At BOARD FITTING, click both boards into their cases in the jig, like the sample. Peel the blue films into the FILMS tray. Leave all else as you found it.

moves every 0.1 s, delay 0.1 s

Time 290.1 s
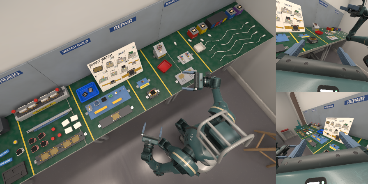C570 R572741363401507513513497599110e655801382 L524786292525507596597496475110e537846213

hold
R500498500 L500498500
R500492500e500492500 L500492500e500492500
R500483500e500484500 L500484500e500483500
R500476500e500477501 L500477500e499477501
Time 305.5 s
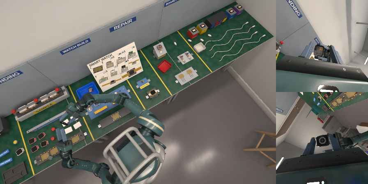C570 R380740292426532442558574467045e466780341 L377735280479460589576436489055e428819214

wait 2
L503502503501502497496
L506505506501505494500
L509506509502507493500
L511506509502506493500
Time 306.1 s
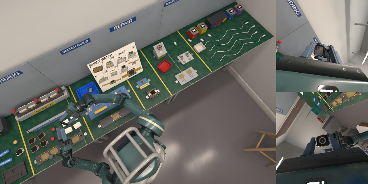C570 R380740292426532442558574467045e466780341 L377736281480457588574434485051e430819215

L513504509501504495500
L513503507e513499503
L508500504
L503501502500500500500
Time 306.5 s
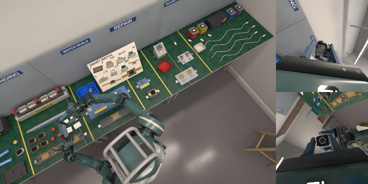C570 R380740292426532442558574467045e466780341 L378738287484453587570432476051e433819219

hold
L500500500500500500496
hold
L500500500500500500496
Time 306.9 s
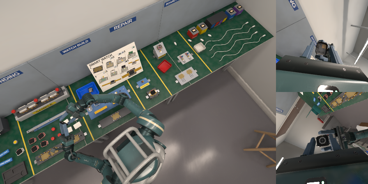C570 R380740292426532442558574467045e466780341 L378738288484453587570432476047e434819219

hold
L500500500500500500496
hold
L499500500500500500496
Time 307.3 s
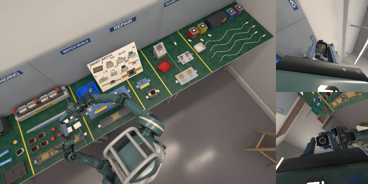C570 R380740292426533442558574467045e466780341 L378738288484453587570433476039e434819219

hold
L500500500500500500496
L500500500
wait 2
R500500500500500500512
hold
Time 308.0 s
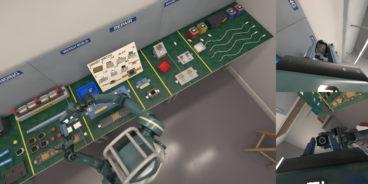C570 R380740292426532442558574467045e466780341 L378738288484453587570433476039e433819219

hold
hold
hold
hold
R506501503
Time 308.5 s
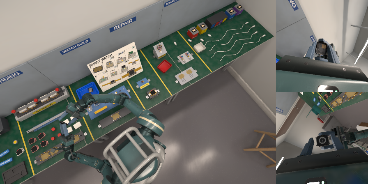C570 R380740292425532442558574467057e466780341 L378738288484453587570433476039e433819219

R517502508
R526505514501500499505 L494500497
R531510518502500495500 L483500492500501501500
R529516519504501491500 L478505489499502505500
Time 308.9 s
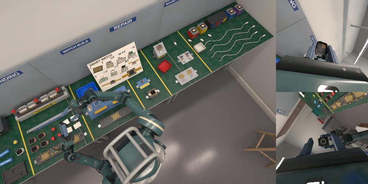C570 R383742300426534442558575468062e469781344 L378738287484453587570433476039e433819219

R523522518506501486500 L483513492498505511500
R518526518507501483500e509491503 L491520496498507515500
R516527519507501482500 L496523498498508517500
R516528518507501483500 L499523499497507518500
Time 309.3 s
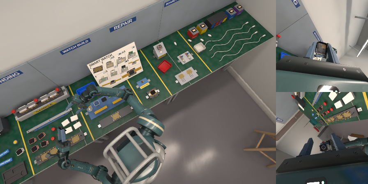C570 R385751312429551452565573482062e474778349 L375744280496463593575437479039e426819210

R518527518507501483500 L500523499497507518500
R518526517507500483500 L500523499497508517500
R518526518507500482500 L499524499497508517500
R517526518507501482500 L498524499497508518500e480490502
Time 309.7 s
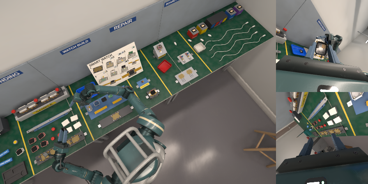C570 R386763322436569467574567499062e476774352 L375753280511483598582446481039e418816202

R517525518508501483500 L498524499498508518500
R518525518508501483500 L499524499498508518500
R518525518507501483500 L498524499497507517500
R518524518507501483500 L497524499497507517500
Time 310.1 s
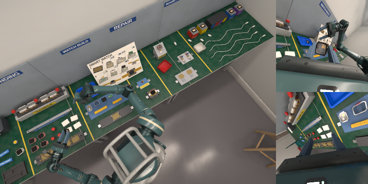C570 R386773333445582486581557513062e476771354 L375763279523505597589458481039e411811197

R518524518507501482500 L497524499497507518500
R518524518508501482500 L497524499497508518500
R518524518508501483500 L496524498497508517500
R519524518507501483500 L496524498498508517500
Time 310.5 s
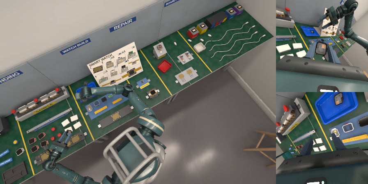C570 R387783343456589508588541524062e476769354 L374773278531528591592468478039e405806193

R519523518507501483500 L496524498498507518500
R518522517507501483500 L495523499497507518500e493489506
R518523518508501483500 L495523499497507518500
R518523518508500483500 L495524499497508517500
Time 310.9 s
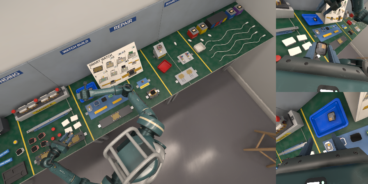C570 R388793354467589530592524531062e476768354 L373783276533550580594479474039e401801191

R518522518507500483500 L494523498498508517500
R519522519507501484500 L495520498498507516500
R519523519506501486500 L496516499498505513500
R519523518505500490500 L497510500499503508500
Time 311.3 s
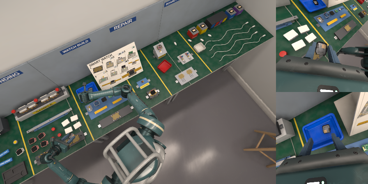C570 R389803365477583551594506534062e474769353 L372792274532568566594488466039e397796192

R516520516502500495500 L498505500
R512514512
R505506505 L500500500500500500500
R501501501
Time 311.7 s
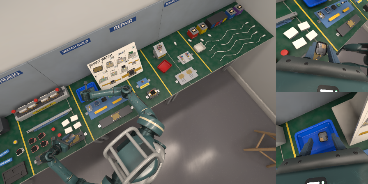C570 R389810374480580556594500534062e474771352 L372794273531572562593490465039e397795192

hold
hold
hold
R501508505501500500496
R503516510
